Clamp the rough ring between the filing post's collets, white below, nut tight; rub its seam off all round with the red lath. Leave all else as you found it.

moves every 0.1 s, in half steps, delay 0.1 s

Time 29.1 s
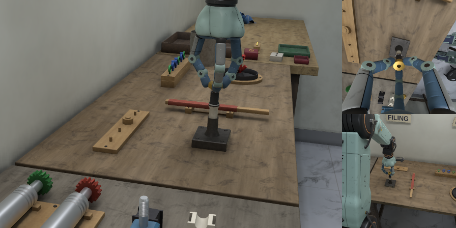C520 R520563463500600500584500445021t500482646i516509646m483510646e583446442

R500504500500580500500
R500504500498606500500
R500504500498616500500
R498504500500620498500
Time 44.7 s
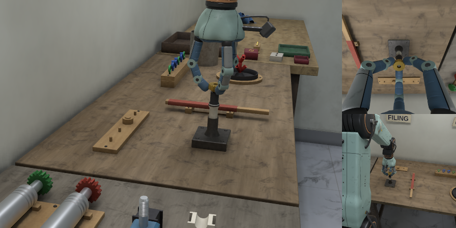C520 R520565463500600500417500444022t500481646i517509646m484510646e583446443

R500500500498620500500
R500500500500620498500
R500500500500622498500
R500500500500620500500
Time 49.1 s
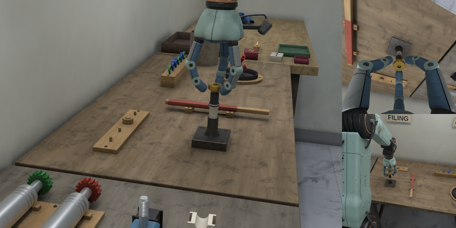C520 R520565463500600500483500401033t500476647i521512646m479512646e583446443

R500500500500380502500
R500500500502380502500
R500500500502380500500
R500500500500388500500
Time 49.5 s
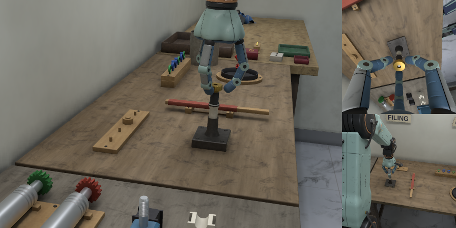C520 R520565463500600500566500425033t500476647i521512646m479512646e583446443

R500500500500428500500
R500500500500474500500
hold
hold
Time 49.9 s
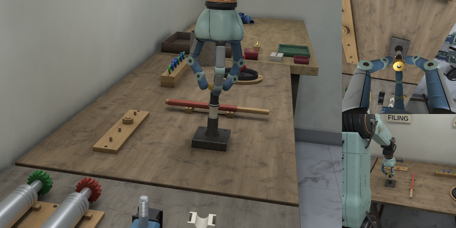C520 R520565463500600500586500450033t500476647i521512646m479512646e582446443

Rt500505500i496498500m503498500
R500500500500504500500
R500500500500512500500t500505500m503498500
R500500500500526500500i496498500m504498500
R500500500500562500500t500499500i500500501
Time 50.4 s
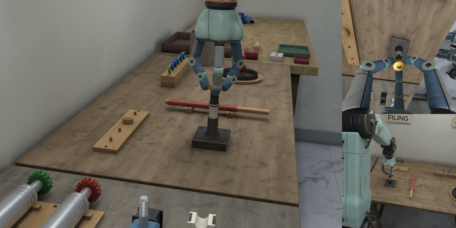C520 R520565463500600500581500442025t500480647i518510647m482511646e582446443

R500500500500600500500t500503499i497499499m502498499
R500500500500618500500t500508497i492496496m506495497
R500500500500620500500t500512495i486493493m511492494
R500500500500620498500t500511495i486493493m512492494
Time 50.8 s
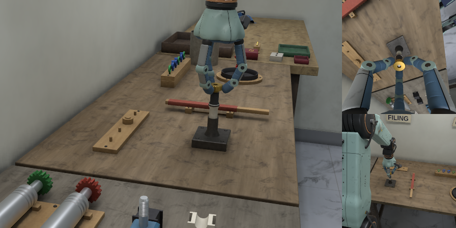C520 R520565463500600500514500401022t500481646i517510646m483510646e583446443

R500500500500620498500m511492494
R500500500500622500500
R500500500500622500500
R500500500498620500500
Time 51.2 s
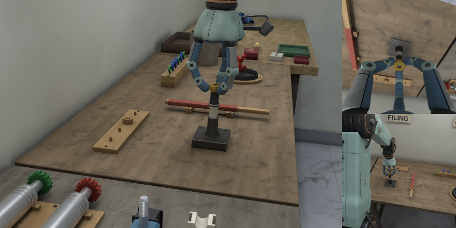C520 R520565463500600500431500427022t500482646i517509646m484510646e583446443

R500500500498620500500
R500500500500622500500
R498500500500620498500
R498500500500620498500
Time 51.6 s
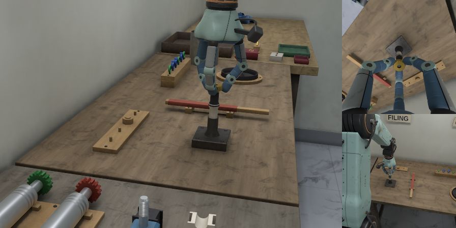C520 R520565463500600500400500507022t500481646i517509646m484510646e582446443

R498500500500620500500
R500500500500622500500
R500500500500620500500
R500500502500622500500
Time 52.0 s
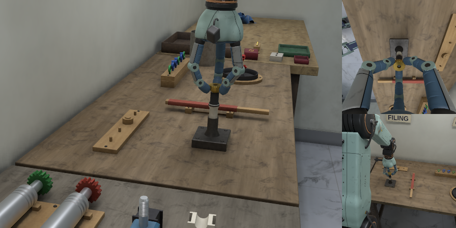C520 R520565463500600500435500576022t500481646i517509646m484510646e582446443

R500500502500620500500
R500500500500620500500
R500500500500620500500
R500500500500622500500
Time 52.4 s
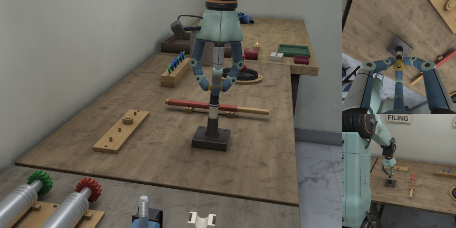C520 R520565463500600500529500596022t500481646i517509646m483509646e582446443

R500500500500622500500
R500500500500620500500
R500500500500620500500
R500500500498620498500
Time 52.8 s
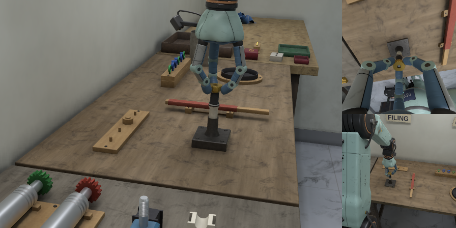C520 R520565463500600500593500537022t500481646i517509646m483510646e583446443

R500500500498612498500
R500500500500570500500
R500500500502526500500
hold
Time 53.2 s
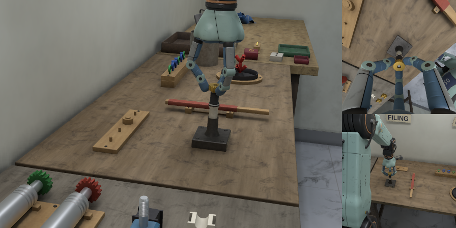C520 R520565463500600500599500484022t500481646i517509646m483510646e582446443

R500500500500500500500
Rt500508497i490495495m508494496
R500500500500490500500t500503499i497498499m503498499
R500500500500474500500t500499500i501501500m499501500
R500500500500438500500t500497500i503501500m498502500
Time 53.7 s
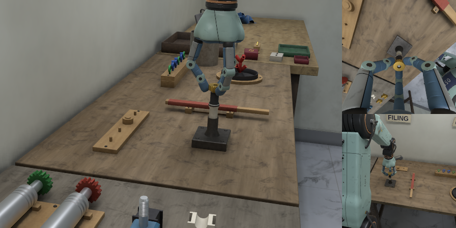C520 R520565463500600500599500489023t500481647i517510646m483510646e582446443

R500500500500400500500t500496500i504501500m497502500
R500500500500384500500i503501500
R500500500500380500500t500498500
R500500500500380502500
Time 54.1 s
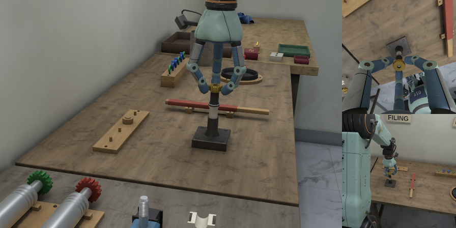C520 R520565463500600500587500549030t500477647i520511646m480512646e582446443

R500500500500380502500t500499500m499501500
R500500500500380500500t500499500
R500500500500380500500
R500500500500378500500i501501500
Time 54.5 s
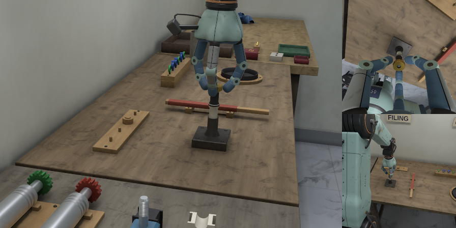C520 R520565463500600500517500599032t500476647i521512647m479512646e582446443

R500500500500378502500
R500500500500378502500
R500500502500382500500
R500500500500380500500
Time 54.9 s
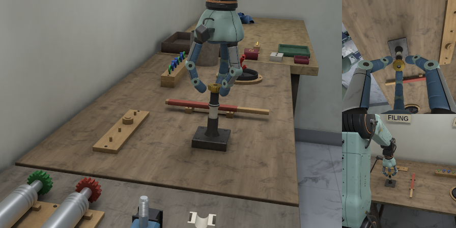C520 R520565463499600500433500575033t500475647i522512647m479513646e583446443

R500500500500388500500
R500500500500430500500
R500500500500474500500
hold
